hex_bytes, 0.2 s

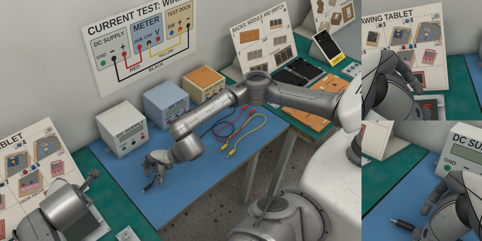R -131 916 611, -25 93 -27, -73 0 68, 11, tips 17 31 122, 18 70 123, 7 47 80, -11 44 71. L -306 748 446, 19 92 33, 88 -1 -48, 11, tips 16 -31 122, 18 -70 124, 7 -47 80, -11 -44 72. Base. Camera 951, -2 71 70, 100 3 0

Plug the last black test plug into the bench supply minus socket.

82780B856800800800E3A800800800800800800800800800800800800800800800800800800E43800800800800800800800800800800800800800800800
